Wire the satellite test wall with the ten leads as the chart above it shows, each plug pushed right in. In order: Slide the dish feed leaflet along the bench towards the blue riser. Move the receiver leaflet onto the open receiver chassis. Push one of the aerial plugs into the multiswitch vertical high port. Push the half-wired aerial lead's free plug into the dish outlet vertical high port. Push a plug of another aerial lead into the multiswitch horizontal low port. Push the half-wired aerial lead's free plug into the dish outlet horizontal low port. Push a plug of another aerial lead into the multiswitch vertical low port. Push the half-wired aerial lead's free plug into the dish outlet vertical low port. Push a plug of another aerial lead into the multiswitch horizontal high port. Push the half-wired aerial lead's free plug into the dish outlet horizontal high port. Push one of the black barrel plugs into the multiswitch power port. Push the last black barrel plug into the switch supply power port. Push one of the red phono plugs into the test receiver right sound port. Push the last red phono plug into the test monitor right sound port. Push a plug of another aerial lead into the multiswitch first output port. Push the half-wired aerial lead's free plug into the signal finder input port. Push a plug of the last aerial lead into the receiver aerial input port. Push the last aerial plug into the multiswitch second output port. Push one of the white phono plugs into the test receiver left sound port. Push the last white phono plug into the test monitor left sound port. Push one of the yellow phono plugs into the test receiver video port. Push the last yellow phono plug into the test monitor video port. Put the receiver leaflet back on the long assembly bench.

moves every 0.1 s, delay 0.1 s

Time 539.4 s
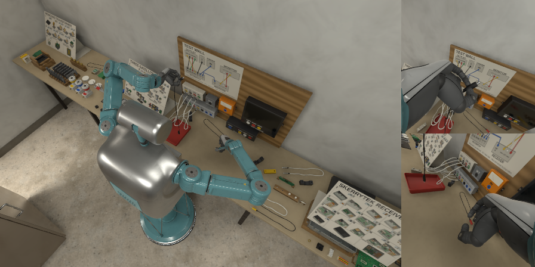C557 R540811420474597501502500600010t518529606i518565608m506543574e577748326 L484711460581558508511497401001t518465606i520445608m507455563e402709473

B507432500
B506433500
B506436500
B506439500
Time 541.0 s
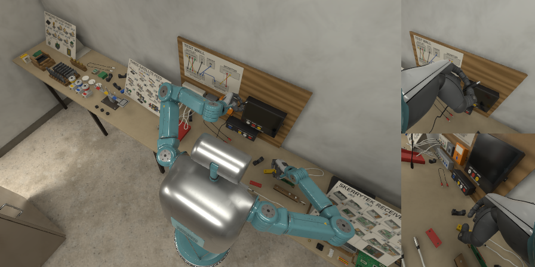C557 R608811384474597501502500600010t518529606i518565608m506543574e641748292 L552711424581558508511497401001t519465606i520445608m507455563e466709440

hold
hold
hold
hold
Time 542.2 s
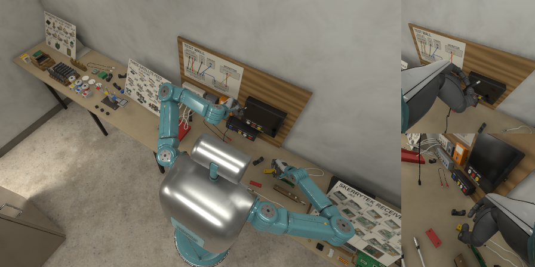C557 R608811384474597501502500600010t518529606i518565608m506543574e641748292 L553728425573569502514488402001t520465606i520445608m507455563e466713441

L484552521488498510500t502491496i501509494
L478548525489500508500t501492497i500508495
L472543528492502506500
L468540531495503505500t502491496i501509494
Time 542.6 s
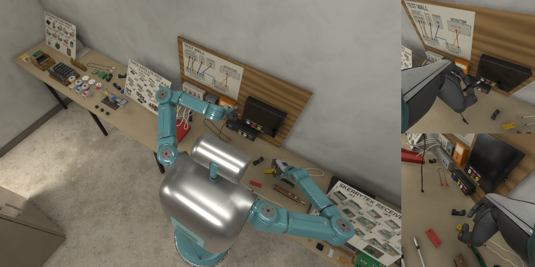C557 R608811384474597501502500600010t518529606i518565608m506543574e641748292 L545750434563577490518473405001t520465606i519445607m507455563e453727444

L466537532497504504500t502492496i502507495
L465536533499504503500t502490495i502509494
L464537533501502503500t501488494i501512492
L465538532503498503500t501486493i501513491
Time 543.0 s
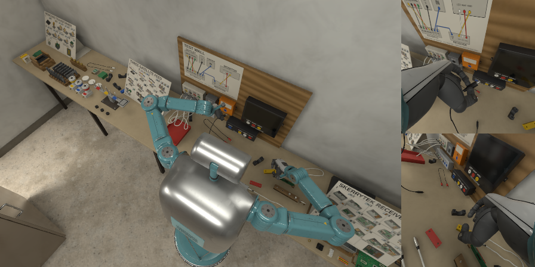C557 R608811384474597501502500600010t518529606i518565608m506543574e641748292 L532765446559580484514471405001t520465606i520444608m507455563e437736440

L467540530506492502500t502484492i502515490
L468542528510487503500t503483490i504516489
L469543527512483504500t503482490i504517488
L470543527513481504500t502481489i504518487
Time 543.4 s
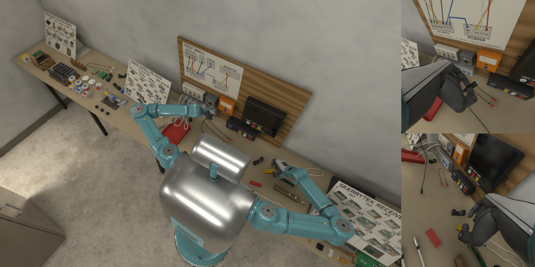C557 R608811384474597501502500600010t518529606i518565608m506543574e641748292 L517782460556583497525480405000t520465606i519445608m507455563e424742433

L471544527513480506500i504518488
L474546526512481507500
L482551525510484509500e522520511
L490555524508486511500
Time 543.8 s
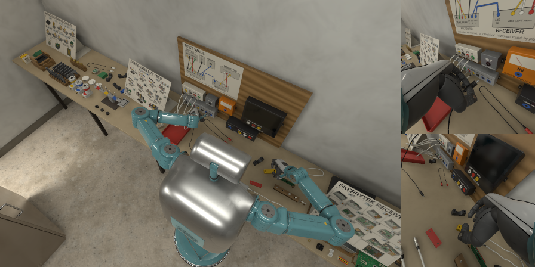C557 R608811384474597501502500600010t518529606i518565608m506543574e641748292 L504802472546585526551499414000t520464606i519445608m507455563e424750432

L499557523506487512500
L506556522503487512500
L513546525501485510500e555528512
L517534529501483507500
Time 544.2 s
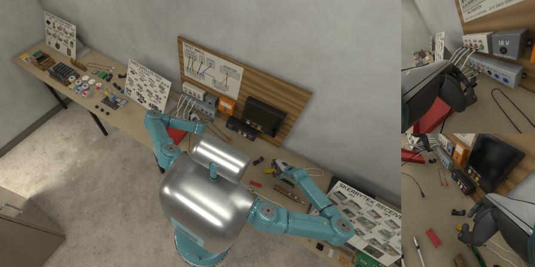C557 R608811384474597501502500600010t518529606i518565608m506543574e641748292 L501826483524589540565516425000t520464606i519445608m507455563e439762438

L516521530501482504500
L510514528500484501500
L499511524500490500500
L489512520500495499500
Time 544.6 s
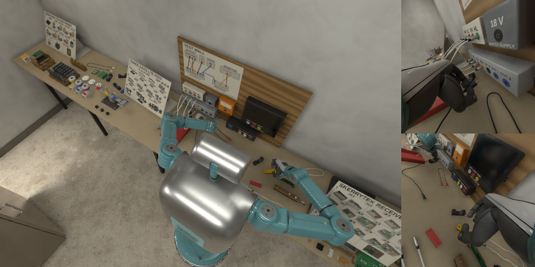C557 R608811384474597501502500600010t518529606i518565608m506543574e641748292 L506838497507590544580521444000t520464606i519445608m507455563e461771440

L484513516
L483512514
L486509511t501483491i504517488e497499500
L491505508t500487494i503514491m500500499
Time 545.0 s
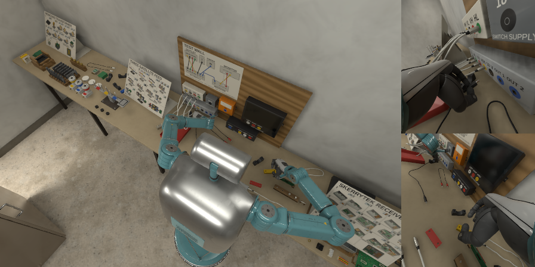C557 R608811384474597501502500600010t518529606i518565608m506543574e641748292 L499843503506590544582520447000t520464606i519445608m507455563e460772439

L496502504t500491496i502510493
Lt500492497i502509494
hold
Lm500500501
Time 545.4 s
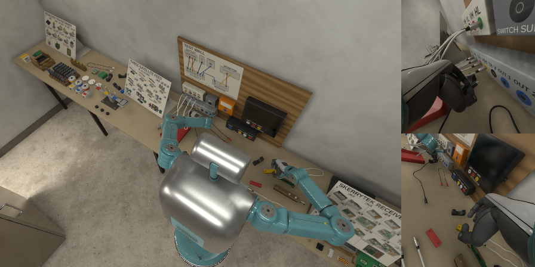C557 R608811384474597501502500600010t518529606i518565608m506543574e641748292 L497845505506590544582520446000t520465607i519445608m507455562e460772439

hold
hold
hold
hold
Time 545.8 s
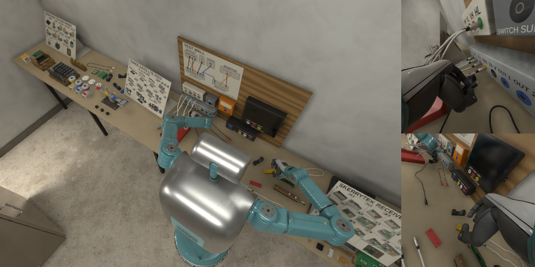C557 R608811384474597501502500600010t518529606i518565608m506543574e641748292 L497845505507589544582520447000t519465607i519445608m507455563e460772439

hold
hold
hold
L503500507498501502500
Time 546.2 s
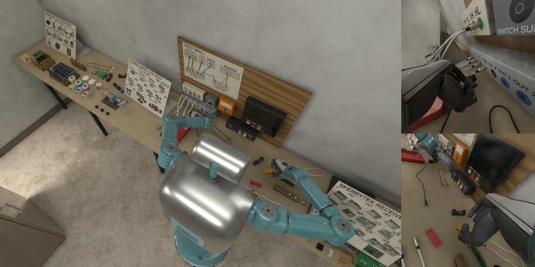C557 R608811384474597501502500600010t518529606i518565608m506543574e641748292 L497845505507589544582520447000t519465607i519445608m507455563e460772439

L506500515497502503500
L508499519496503503500
L506499517496503503500t500490495i502510493
L503499510
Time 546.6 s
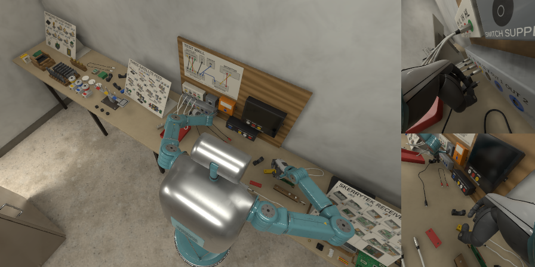C557 R608811384474597501502500600010t518529606i518565608m506543574e641748292 L499845511504592539580521443000t519465607i519445608m507455563e467772439

L501499503499501501500t500491496
Li502509494
L500500500
hold
